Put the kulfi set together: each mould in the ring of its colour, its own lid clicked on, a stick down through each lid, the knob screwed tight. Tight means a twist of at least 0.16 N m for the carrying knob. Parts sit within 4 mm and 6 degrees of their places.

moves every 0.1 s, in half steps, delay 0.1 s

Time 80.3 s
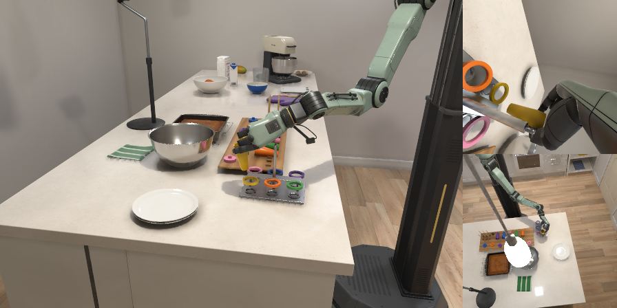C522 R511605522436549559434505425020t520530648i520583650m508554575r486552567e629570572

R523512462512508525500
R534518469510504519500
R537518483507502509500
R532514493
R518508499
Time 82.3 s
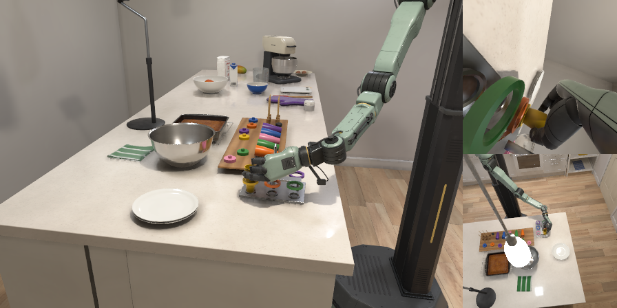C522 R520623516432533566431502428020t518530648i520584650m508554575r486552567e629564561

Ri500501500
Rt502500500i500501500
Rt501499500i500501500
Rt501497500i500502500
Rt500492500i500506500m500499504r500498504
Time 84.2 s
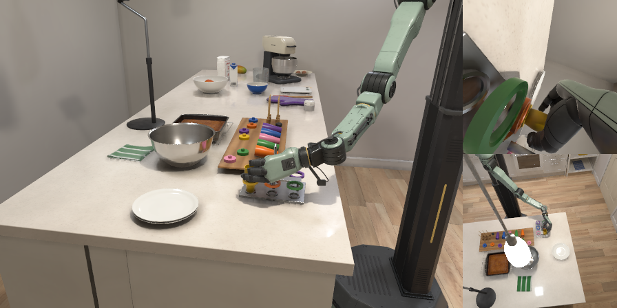C522 R520623516432534566431502428032t520521649i519591650m508552590r487548580e629565562

R488460503
R475450508500500496500
R463446517497500492500
R462452529493498485500
R471462540490496477500
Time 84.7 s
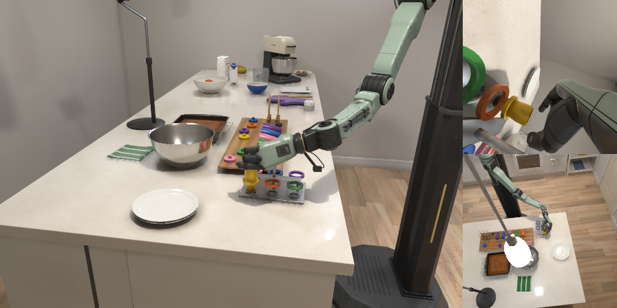C522 R514611519434538565431504427032t520521649i519591650m508552590r487548580e628567567

R486472545488494473500
R500484550486494471500
R506494552485494469500
R509502555483492465500
R509508561483492461500t500499500i500501500
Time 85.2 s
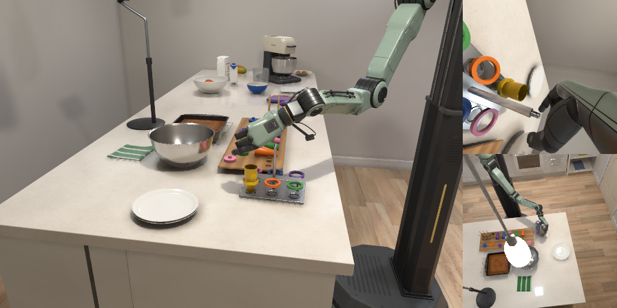C522 R513607531444562554438512422032t520521649i519591650m508552590r487548580e627573580

R510510567482492457500
R508510568480494455500
R508512570480494453500
R510512569480492453500
R510512569480492453500
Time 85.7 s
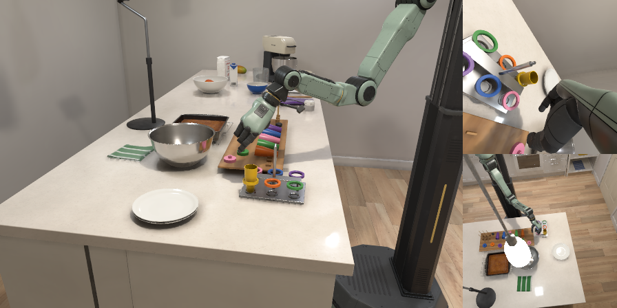C522 R516611549470588537452520414033t520520649i520592650m508552590r487548580e619572591

R508514572480492453500
R508514572480492453500
R508516572482492453500
R507514566482494457500
R507514560485494461500
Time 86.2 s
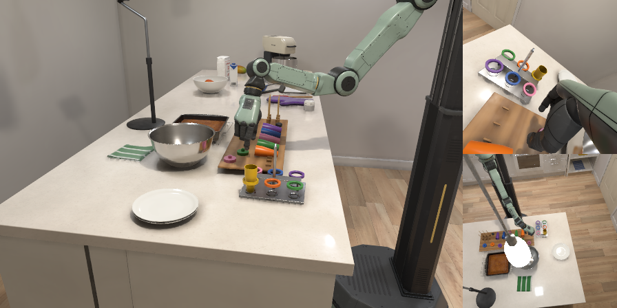C522 R521615567507598518469520407033t520520649i520592650m508552590r487548580e604562602

R506512552487494465500
R505508542488496473500
R505508536490496479500
R505508532492496481500
R502504526493498483500
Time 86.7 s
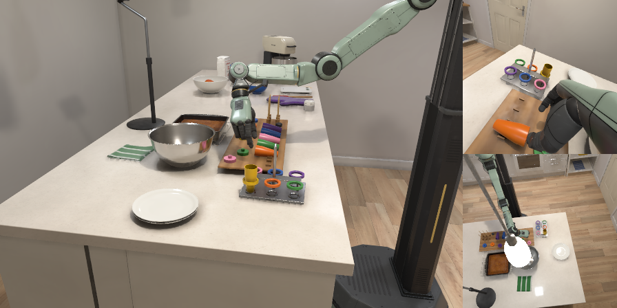C522 R523618578532594508479515403033t520520649i520592650m508552590r487548580e590548610

R502504520495498488500
R503502510498498494500
hold
hold
hold
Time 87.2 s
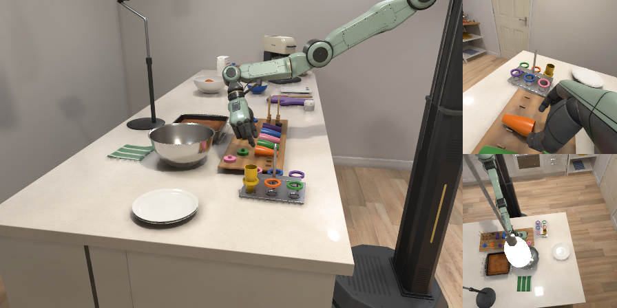C522 R524618582540592505481513403033t520520649i520592650m508552590r487548580e586541612

R502508502
R506518504
R512532503
R516540503502500498500
R516538503
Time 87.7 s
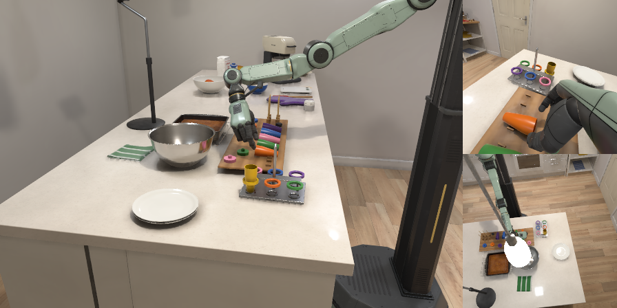C522 R526623582540592505481514403033t520520649i520592650m508552590r487548580e586542612

R512530501
R508522501
R506512502
R502506502
hold
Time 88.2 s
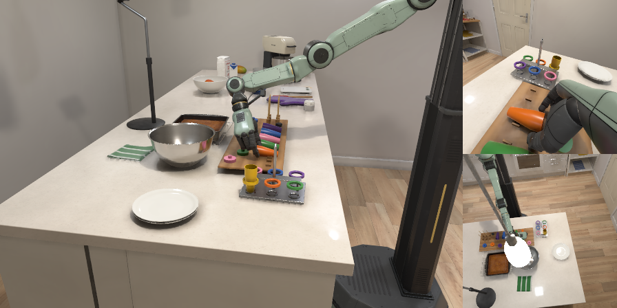C522 R529630583540591506481514403033t520520649i520592650m508552590r487548580e586543612

hold
Rt500502500i500498500
Rt500505500i500495500
hold
Rt500505500i500495500
Rt499504500i500495500
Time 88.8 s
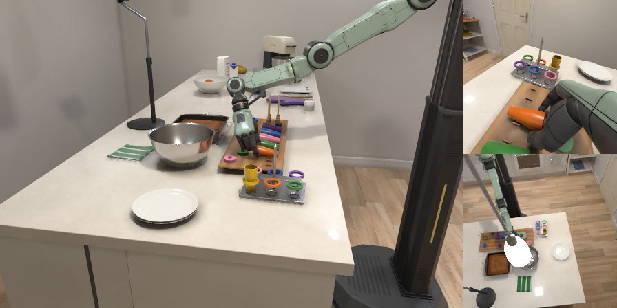C522 R529630583540591506481514403027t520524649i520588650m508552590r487548580e586542612

Rt499504500i500495500
Rt499504500i500495500
Rt500502499i500497499
Rt501506499i501493499m500500498r500500498
Rt502511497i502488497m500499496r500500496
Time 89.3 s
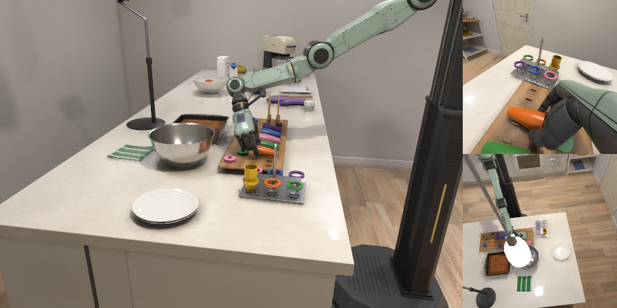C522 R529630583540591506481514403022t519527649i520584650m508552590r487548579e586542612

Rt502512498
Rt501513497i502487497m500500496r500500496
Rm500500496r500500497
Rm500500496r500500497
Rt500512498m500500496r500501497
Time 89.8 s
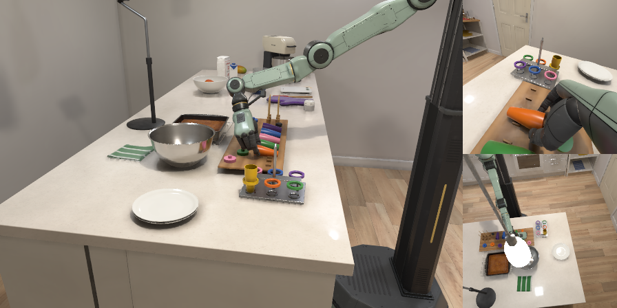C522 R529630583540591506481514403020t520529648i520583650m508552583r487548574e586542612

hold
R500496500m500500496r500501497
R500490500
R500478500t501512498m500501497r500501497
R502466498500500502500
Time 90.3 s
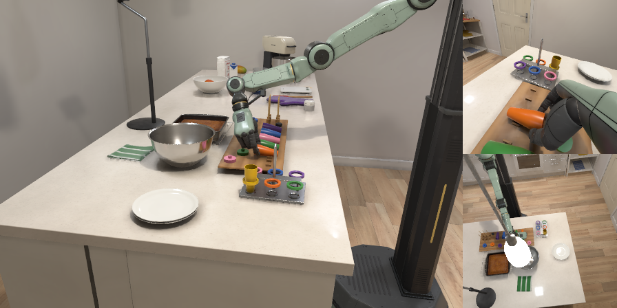C522 R529628583540591506481515403020t520529648i520583650m508552578r487550569e588546612

R501462490502502504500
R501462484505504508500m500502499r500501499
R500464478505504510500
R501472468507506513500
R501476458512508519500
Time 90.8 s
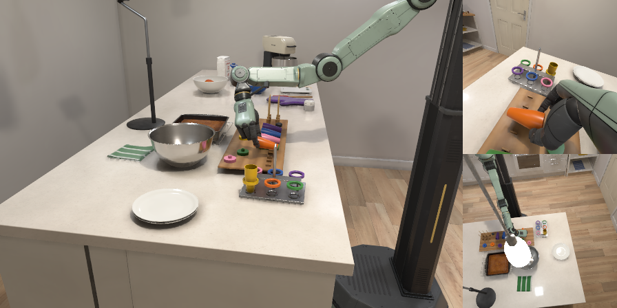C522 R528618579533594508477516404021t520528649i520583650m508554576r486551567e598558609

R500476454514508521500
R499476444516510527500
R498476432517514533500
R500474422519516537500
R499470418521516540500
